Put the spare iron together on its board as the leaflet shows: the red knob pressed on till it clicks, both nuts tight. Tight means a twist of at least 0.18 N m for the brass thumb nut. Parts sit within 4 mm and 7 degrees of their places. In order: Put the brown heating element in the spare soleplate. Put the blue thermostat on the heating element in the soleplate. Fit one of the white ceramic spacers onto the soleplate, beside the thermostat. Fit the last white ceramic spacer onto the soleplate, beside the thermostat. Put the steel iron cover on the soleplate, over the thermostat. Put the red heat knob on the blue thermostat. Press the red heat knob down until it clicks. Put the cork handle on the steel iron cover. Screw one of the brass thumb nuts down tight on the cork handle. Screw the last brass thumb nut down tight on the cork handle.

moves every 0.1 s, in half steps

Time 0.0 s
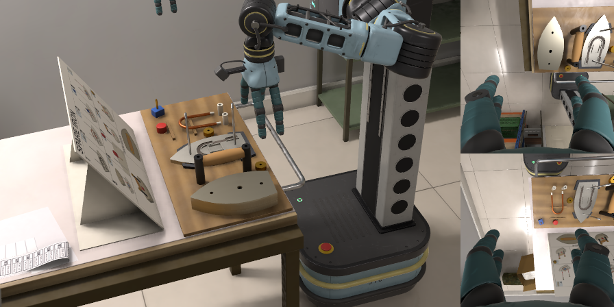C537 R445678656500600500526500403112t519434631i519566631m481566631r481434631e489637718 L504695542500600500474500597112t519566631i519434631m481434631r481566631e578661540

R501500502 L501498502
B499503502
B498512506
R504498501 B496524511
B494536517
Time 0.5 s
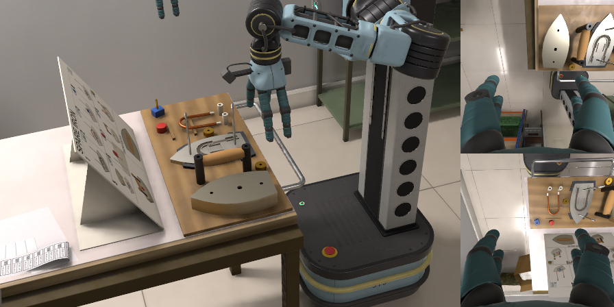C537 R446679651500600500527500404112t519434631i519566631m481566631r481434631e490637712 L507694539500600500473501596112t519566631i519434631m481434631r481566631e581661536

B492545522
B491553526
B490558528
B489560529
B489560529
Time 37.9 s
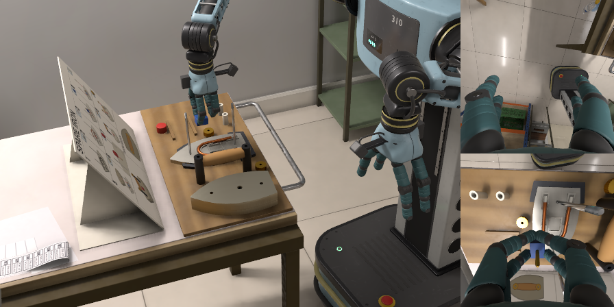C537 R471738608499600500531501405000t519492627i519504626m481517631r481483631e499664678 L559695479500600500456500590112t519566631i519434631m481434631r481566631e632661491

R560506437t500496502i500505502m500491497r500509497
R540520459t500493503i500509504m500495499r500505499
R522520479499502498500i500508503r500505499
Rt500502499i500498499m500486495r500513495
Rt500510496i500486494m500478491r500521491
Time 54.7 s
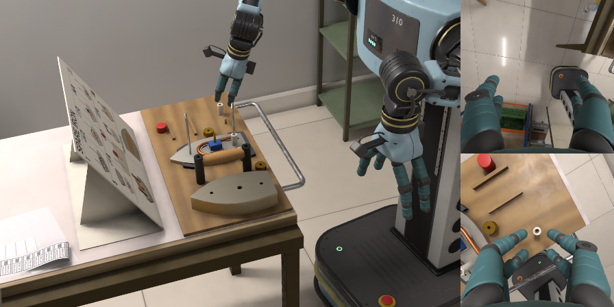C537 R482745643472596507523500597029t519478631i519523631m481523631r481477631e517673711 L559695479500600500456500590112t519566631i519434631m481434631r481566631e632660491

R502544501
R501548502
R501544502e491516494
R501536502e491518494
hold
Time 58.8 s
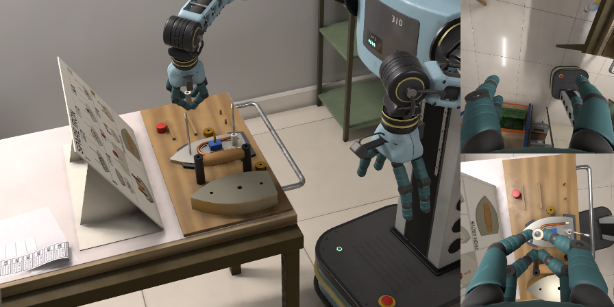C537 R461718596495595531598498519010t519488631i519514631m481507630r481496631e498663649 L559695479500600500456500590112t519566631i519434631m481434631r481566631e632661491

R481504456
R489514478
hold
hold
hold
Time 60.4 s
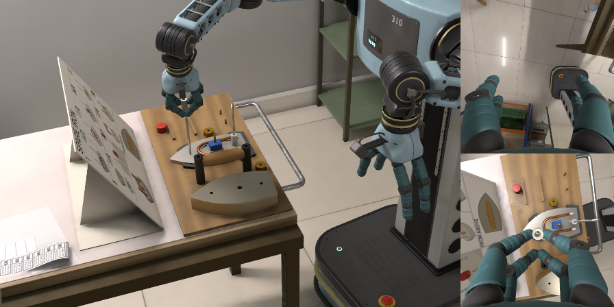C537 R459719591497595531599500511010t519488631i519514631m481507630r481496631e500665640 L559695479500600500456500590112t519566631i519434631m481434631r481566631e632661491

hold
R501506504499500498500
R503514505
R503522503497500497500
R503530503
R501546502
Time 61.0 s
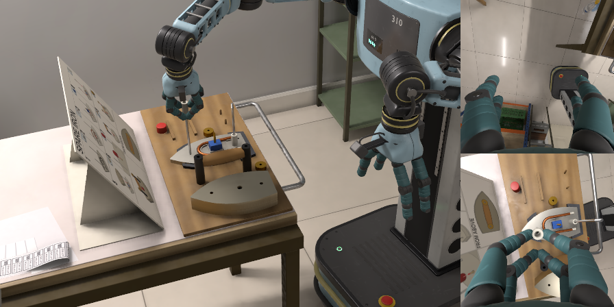C537 R459722591498595530599498511010t519488631i519514631m481507630r481496631e500666640 L559695479500600500456500590112t519566631i519434631m481434631r481566631e632661491

R501564502
R501584502
R501596502
R501604502
R501602502
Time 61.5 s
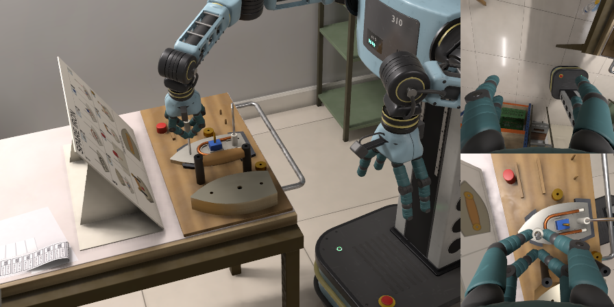C537 R459737591499596530599498511010t519488631i519514631m481507630r481496631e499673640 L559695479500600500456500590112t519566631i519434631m481434631r481566631e632661491

R501590502
R501572502
R501554502
R501538502t500506497i500491496m500491496r500509495
Rt500502499i500497499m500497499r500503499
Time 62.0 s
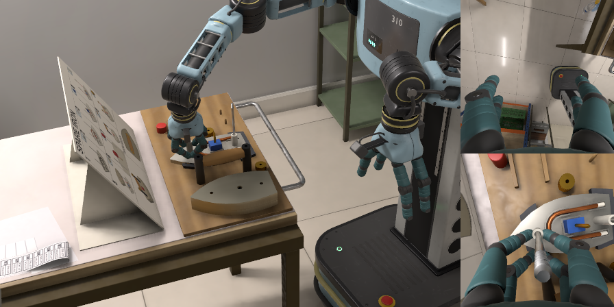C537 R459751591498596529599498511010t519488631i519514631m481507630r481496631e500680638 L559695479500600500456500590112t519566631i519434631m481434631r481566631e632661491

Rt500499500i500501500m500501500r500499500
Rt500497500i500503500m500503500r500497500
Rt500495500i500505500m500505500r500495500
Rt500490500i500509500m500511500r500486500
Rt500494500i500505500m500511500r500487500
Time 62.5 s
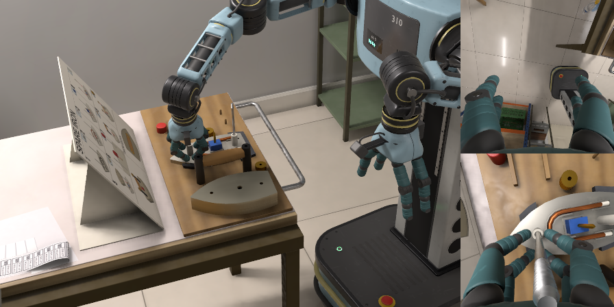C537 R459752591498596529599498511022t519482631i519520631m481513631r481489631e500681637 L559695479500600500456500590112t519566631i519434631m481434631r481566631e632661491

Ri500501500r500490500
Ri500499500m500504500
hold
hold
R501480502t500488500i500512500m500513500r500487500
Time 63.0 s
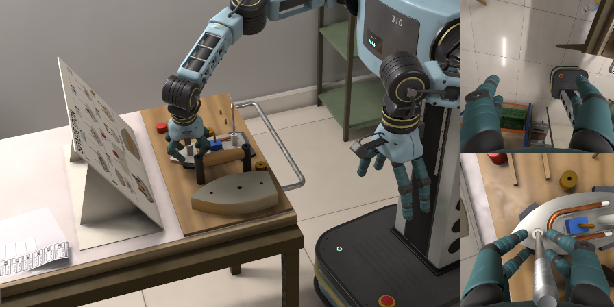C537 R459752591498596529599498511027t519479631i519521631m481520631r481479631e500681637 L559695479500600500456500590112t519566631i519434631m481434631r481566631e632661491

R502456501t500476500i500524500m500525500r500475500
R504420493500502500500t500467500i500534500m500535500r500466500
R507394481498508499500t500470501i500535500m500535500r500465500
R514388454496528501500t500478500i500525499r500475499
R522400425489552501500
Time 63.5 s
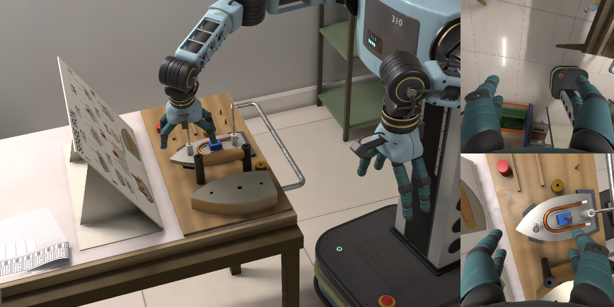C537 R459739588499596528600499507106t519439632i519561632m481561632r481439632e500675637 L559695479500600500456500590112t519566631i519434631m481434631r481566631e632661491

R531434399483584502500m500505499r500495499
R544468383478610504500
R562494384477628510500
R580506393475636514500
R602510412478636519500
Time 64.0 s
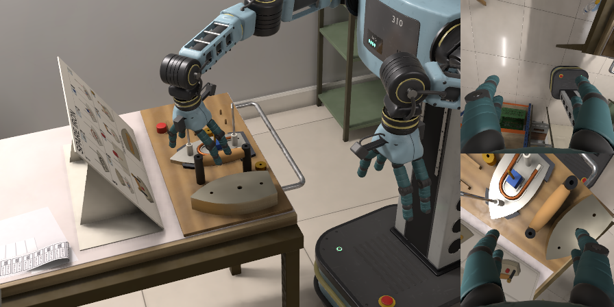C537 R469732564508599511577501436112t519434631i519566631m481566631r481434631e508675622 L559695479500600500456500590112t519566631i519434631m481434631r481566631e632661491

R616514430480630521500
R621524443485612519500e475486539
R613536456488588515500e488490520
R584548471494556509500
R554552485
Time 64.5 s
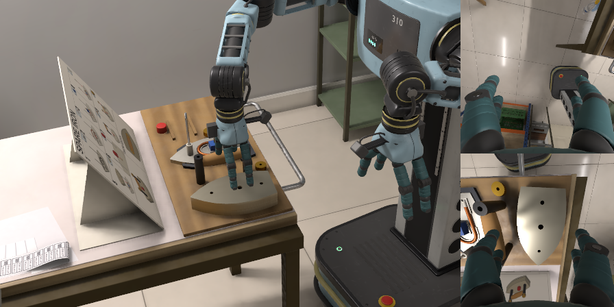C537 R488738554500600501525501403112t519434631i519566631m481566631r481434631e504672628 L559695479500600500456500590112t519566631i519434631m481434631r481566631e632661491

R528542497
R512524501498504499500
hold
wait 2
R501500502
hold
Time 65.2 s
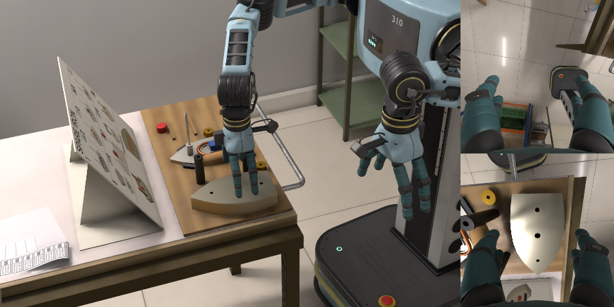C537 R490742553500600500522500402112t519434631i519566631m481566631r481434631e504674628 L559695479500600500456500590112t519566631i519434631m481434631r481566631e632661491

hold
R501516502
R503532503
R503550503
R501554502
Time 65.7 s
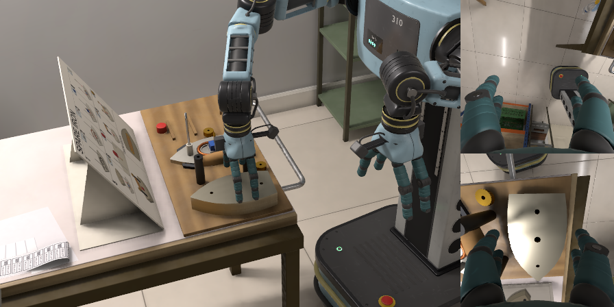C537 R491747553500600500522500402112t519434631i519566631m481566631r481434631e505676628 L559695479500600500456500590112t519566631i519434631m481434631r481566631e632661491

R501550502
R501540502
R501526502
hold
hold
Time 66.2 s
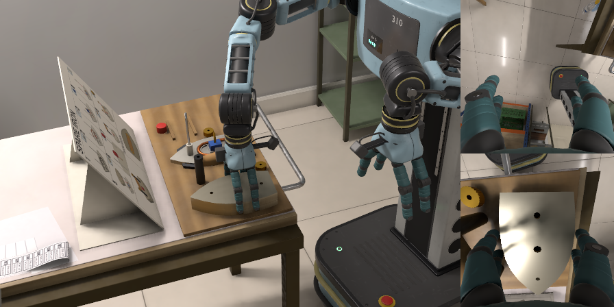C537 R491753553500600500522500402112t519434631i519566631m481566631r481434631e505680627 L559695479500600500456500590112t519566631i519434631m481434631r481566631e632661491

R501500502t500505500i500495500m500495500r500505500
hold
Rm500495500
Rt500504500i500496500m500495500r500504500
Rt500504500i500496500m500495500r500504500
Rt500499500i500498500m500501500r500505500
Rt500505501i500491502m500490502r500509502
Rt500513503i500480504m500479504r500519504
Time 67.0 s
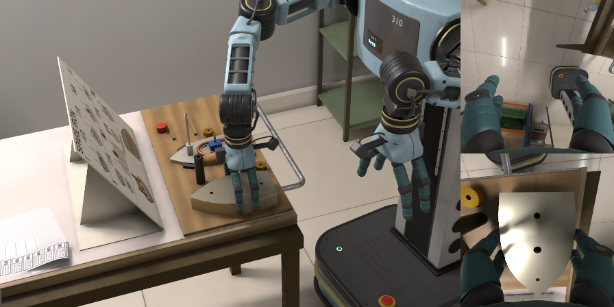C537 R491753553500600500522500402105t519439631i519560631m481561631r481441631e505680627 L559695479500600500456500590112t519566631i519434631m481434631r481566631e632661491

Rt500520503i500471504m500469503r500528504
Ri500472503r500528503
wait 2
R501480502
R501458504
R502422507
R503392513
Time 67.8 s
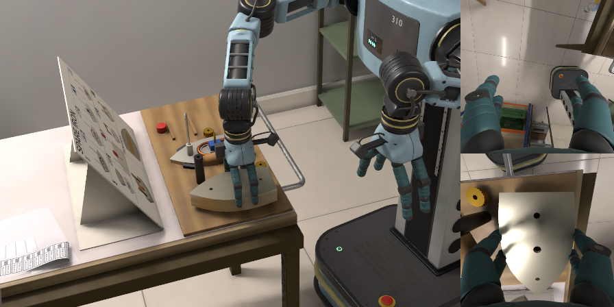C537 R491749553500600500522500402100t519442632i519558632m481558632r481442632e505678627 L559695479500600500456500590112t519566631i519434631m481434631r481566631e632661491

R505370528
R506362545
R512372572500498500500
R513390599
R509414622501496498500
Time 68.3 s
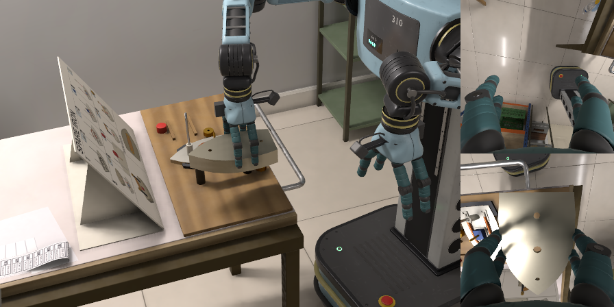C537 R492726562499600499522499403100t519442632i519558632m481558632r481442632e501665639 L559695479500600500456500590112t519566631i519434631m481434631r481566631e632661491

R498434638501494498500
R476448643501494498500
R454456641502494499500
R432466631502494499500
R416480618502494501500
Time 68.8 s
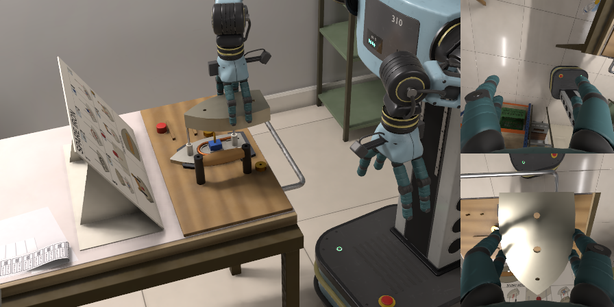C537 R487715587500600499526499403100t519442632i519558632m481558632r481442632e497661663 L559695479500600500456500590112t519566631i519434631m481434631r481566631e632661491

R420512597
R434544576
R457562551
R478562529
R492544514
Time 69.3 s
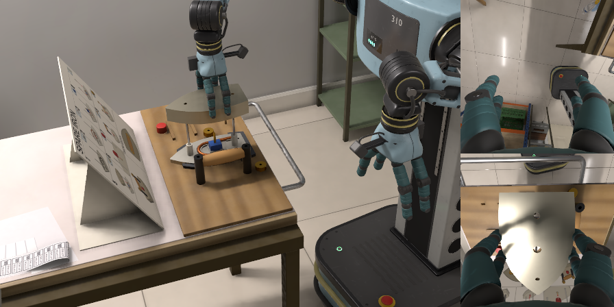C537 R476722600500600499528499404100t519442632i519558632m481558632r481442632e498665674 L559695479500600500456500590112t519566631i519434631m481434631r481566631e632661491

hold
R501508502500500500500
hold
hold
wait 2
R499504502
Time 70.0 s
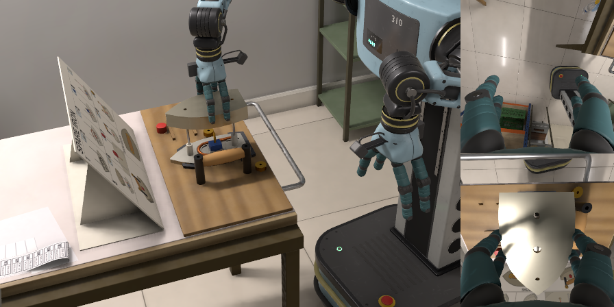C537 R475725601500600500528500404100t519442632i519558632m481558632r481442632e498666674 L559695479500600500456500590112t519566631i519434631m481434631r481566631e632661491

R499510502499498502500
R499516502
R500518500
R502518501
R502516501
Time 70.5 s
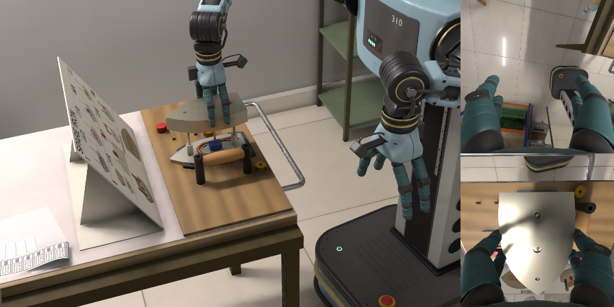C537 R475728601499600500528500404100t519442632i519558632m481558632r481442632e497667674 L559695479500600500456500590112t519566631i519434631m481434631r481566631e632661491

R501512502
hold
hold
R501498502
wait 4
R501514502
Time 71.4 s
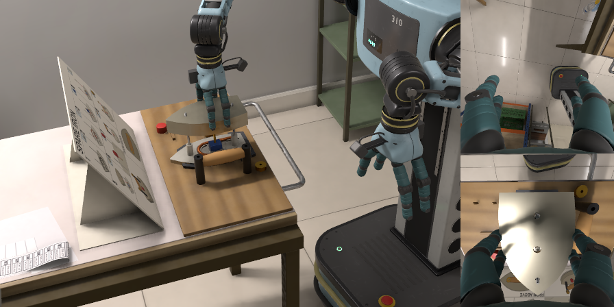C537 R475730601499600500528500404100t519442632i519558632m481558632r481442632e497668674 L559695479500600500456500590112t519566631i519434631m481434631r481566631e632661491

R501530502
R501552502
R502566501e497522495
R501574502498500499500e496524491
R501576502
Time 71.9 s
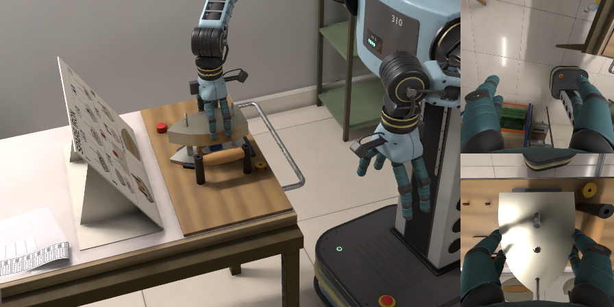C537 R475737600499600500528500404100t519442632i519558632m481558632r481442632e497671674 L559695479500600500456500590112t519566631i519434631m481434631r481566631e632661491

R501564502
R501550502
R501536502
R502528501t500513502i500480503m500479503r500521503
Rt500504501i500493501m500493501r500507501
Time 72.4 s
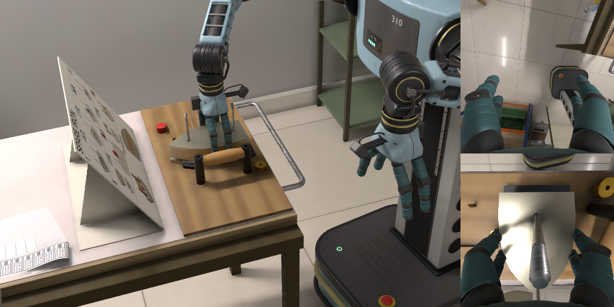C537 R475749601500600499528499404100t519442632i519558632m481558632r481442632e496675673 L559695479500600500456500590112t519566631i519434631m481434631r481566631e632661491

Rt500499500i500501500m500501500r500499500
R501502502t500497500i500503500m500503500r500497500
Rt500495501i500504501m500505501r500495501
Rt500494500i500505500m500506500r500495500
Rm500504500
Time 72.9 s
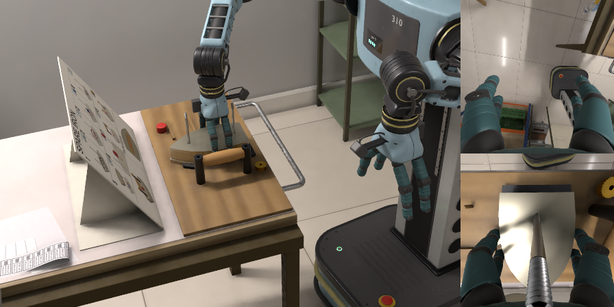C537 R475750601500600499528499404110t519437632i519563632m481563632r481437632e496676672 L559695479500600500456500590112t519566631i519434631m481434631r481566631e632661491

hold
hold
hold
R499480502
R498458506
R488434522499500502500
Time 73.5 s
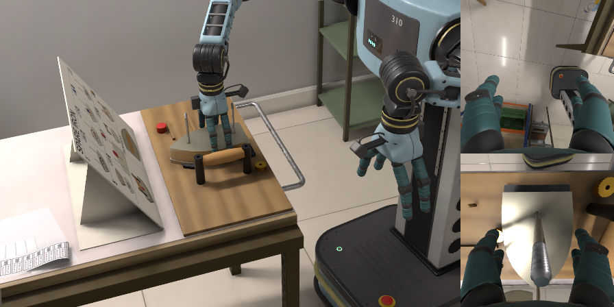C537 R475747601499600499528499404112t519434631i519566631m481566631r481435632e497675673 L559695479500600500456500590112t519566631i519434631m481434631r481566631e632661491

R476422543t500506500i500494500m500494500r500505500
R456436573498500506500t500512500i500488500m500488500r500511500
R436460599497500510500r500511499
R415488610496500514500t500510499i500490499m500490499r500510499
R397504607496500515500t500510499i500490499m500490499r500510499
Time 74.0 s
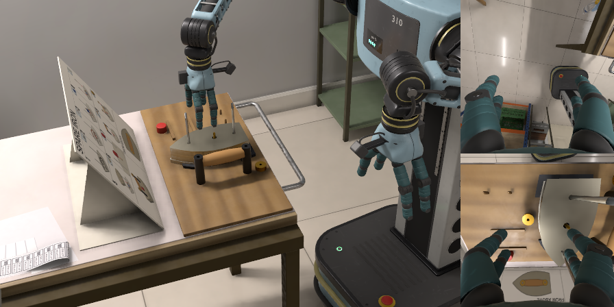C537 R466738613495600497529499404091t519447631i519554632m481554631r481446631e500672684 L559695479500600500456500590112t519566631i519434631m481434631r481566631e632661491

R380512586498500516500t500511500i500489500m500489500r500512500e509508527
R367518564498500516500t500512500i500488500m500488500r500512500e499508498
R362522542498502516500t500512500i500488500m500488500r500512500e488508468
R369526525498502514500t500512500i500489500m500489500r500512500
R397532514t500506500i500489500m500488500r500511500
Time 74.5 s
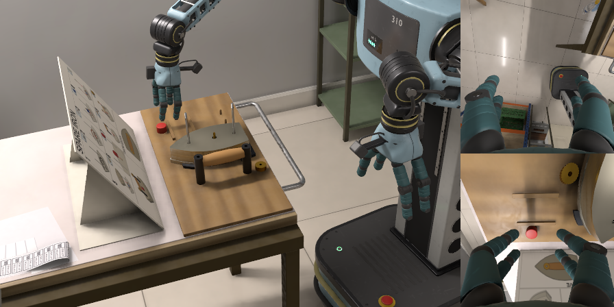C537 R443742626487599495528499404056t519465631i519537631m481538631r481463631e500674685 L559695479500600500456500590112t519566631i519434631m481434631r481566631e632661491

R428534507500500508500t500505500i500495500m500495500r500505500
R462528504t500504500i500495500m500495500r500505500
Ri500496499m500496499r500504499
Rt500508498i500487497m500487497r500513497
Rt500504499i500494499m500494499r500506499
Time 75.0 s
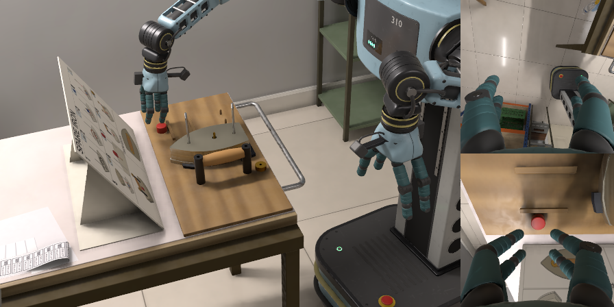C537 R433746627484599495528500404035t519474630i519525630m481525630r481475630e498676680 L559695479500600500456500590112t519566631i519434631m481434631r481566631e632661491

Rt500499501i500502501m500501501r500498501
R500500500t500496501
hold
Ri500502500
hold
Rm500501500
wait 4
R502498499
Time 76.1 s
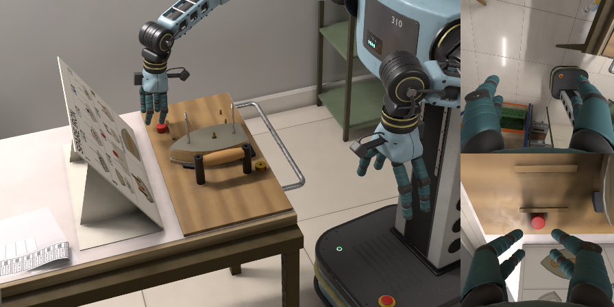C537 R433747626483598495528500404042t519471631i519529631m481529631r481471631e498676679 L559695479500600500456500590112t519566631i519434631m481434631r481566631e632661491

hold
hold
hold
hold
R502514501498500499500
R502530501
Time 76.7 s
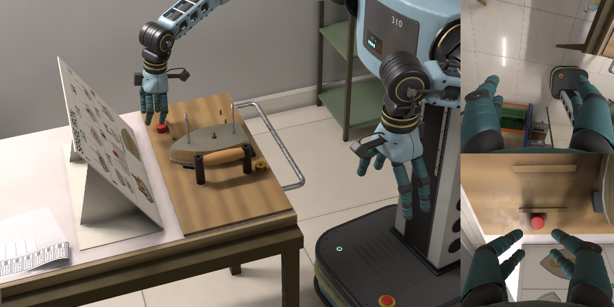C537 R433747626483599495528500404042t519471631i519529631m481529631r481471631e498676679 L559695479500600500456500590112t519566631i519434631m481434631r481566631e632661491

R502544501
R502548501
R502544501
R502536501
hold
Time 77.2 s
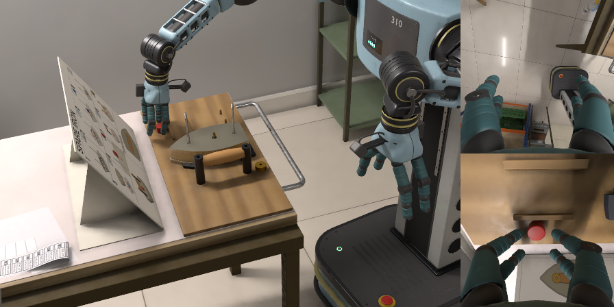C537 R433756626484599495528499404042t519471631i519529631m481529631r481471631e498680678 L559695479500600500456500590112t519566631i519434631m481434631r481566631e632661491

hold
hold
Rt500505500i500495500m500495500r500505500
hold
Rt500505500i500495500m500494500r500505500
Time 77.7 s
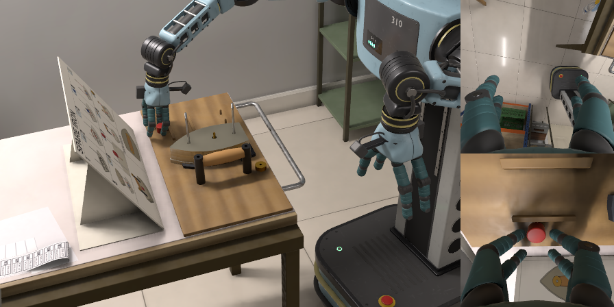C537 R433756626484599495528499404034t519475631i519525631m481525631r481475631e498681678 L559695479500600500456500590112t519566631i519434631m481434631r481566631e632661491

Rt500505500i500495500m500494500r500505500
Rt500505500i500495500m500494500r500505500
Rt500505500i500495500m500494500r500505500
Rt500505500i500495500m500494500r500505500
Rt499500500i500501500m500494500r500505500
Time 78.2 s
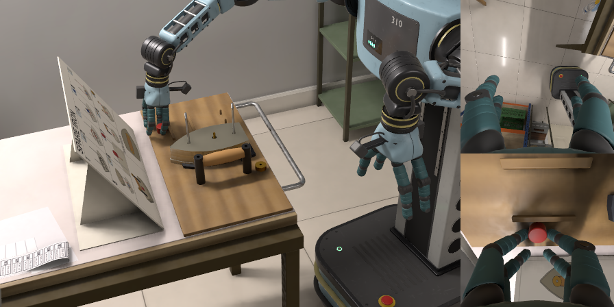C537 R433756626484599495528499404025t519481632i519521632m481517631r481482631e498681678 L559695479500600500456500590112t519566631i519434631m481434631r481566631e632661491

Rt500499500i500500499m500494500r500505500
Rm500494500r500505500
Ri500499500m500494500r500505500
Ri500500501m500494500r500505500
Rm500494500r500505500
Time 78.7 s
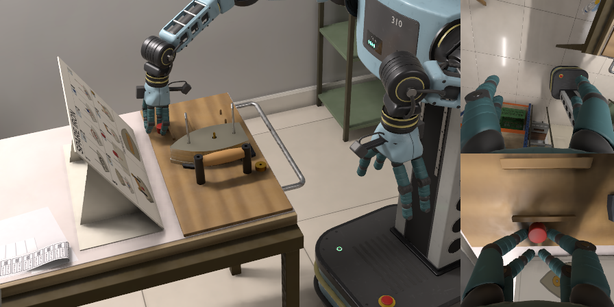C537 R433756626484599495528499404027t519479631i519522631m481508631r481489631e498681678 L559695479500600500456500590112t519566631i519434631m481434631r481566631e632661491

Rm500495500r500505500
Rr500505500
Rt500503499i500495499m500497499r500503499
Rt500507498i500489497m500491496r500509496
Rt500501500i500497499m500497499r500502499
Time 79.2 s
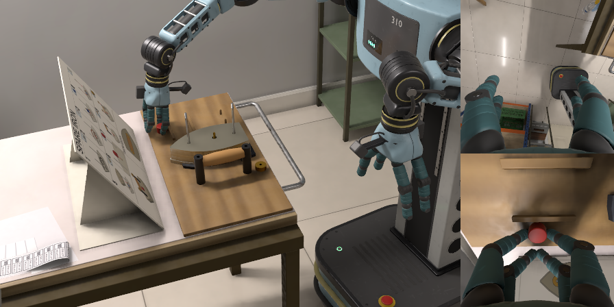C537 R433756626484599495528499404024t519481631i519521632m481505632r481493631e498681678 L559695479500600500456500590112t519566631i519434631m481434631r481566631e632661491

Rt500504499i500492498m500492497r500508497
Rt500508497i500486495m500486493r500514494
Rt500512495i500482493m500482490r500518491
Rt500511496
hold
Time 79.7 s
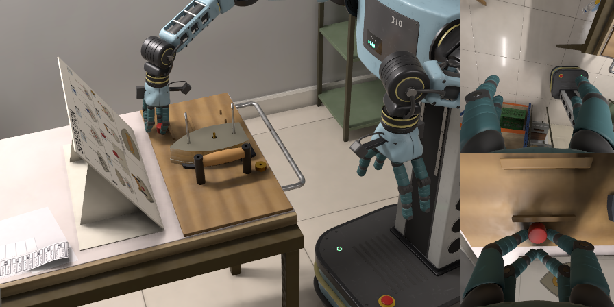C537 R433756626484599495528499404021t519482630i519519631m481504631r481493631e498681678 L559695479500600500456500590112t519566631i519434631m481434631r481566631e632661491

Rm500483491
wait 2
R504480501
R513460499
R534438497500492500500
R560428493500484500500
R589432487500472500500
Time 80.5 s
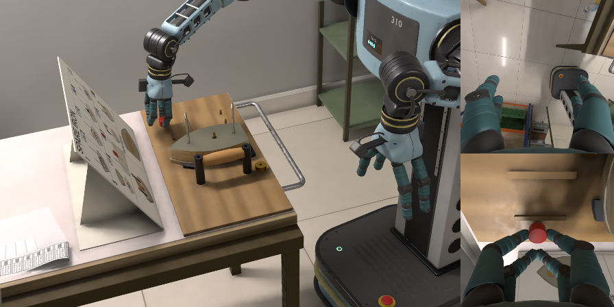C537 R437749625483598494531500405021t519482630i519519631m481504631r481493631e499677682 L559695479500600500456500590112t519566631i519434631m481434631r481566631e632661491

R609442482500460500500
R615454473500452500500
R612462462499448498500
R603466447499446498500
R593468432499444498500e494484484
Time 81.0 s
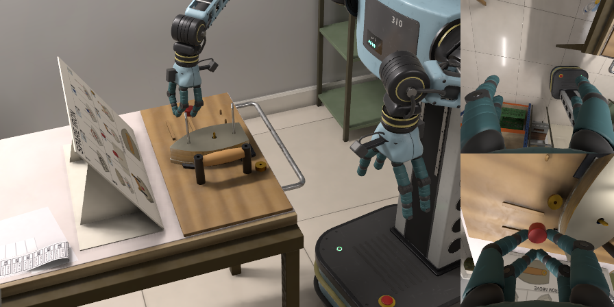C537 R456740619485598489556500417021t519482630i519519631m481504631r481493631e502674691 L559695479500600500456500590112t519566631i519434631m481434631r481566631e632661491

R581470416501444498500
R571472407501446498500
R559478404501454498500
R551488412501464498500
R537508433498476499500
